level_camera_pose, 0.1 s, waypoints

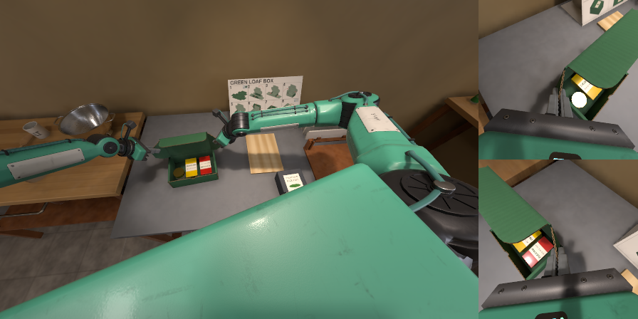R -108 588 485, -55 79 27, 40 -3 91, 2. L -376 588 429, 37 79 49, 76 4 -64, 2. Base. Head -22 57. Camera 759, 0 84 54, 100 0 0
R473647371445579527540497591002 L406647357537579549576504436002 B500500500 E500500

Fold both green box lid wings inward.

R473647370449578535553497584003 L407647356530578554585504448003 E501500
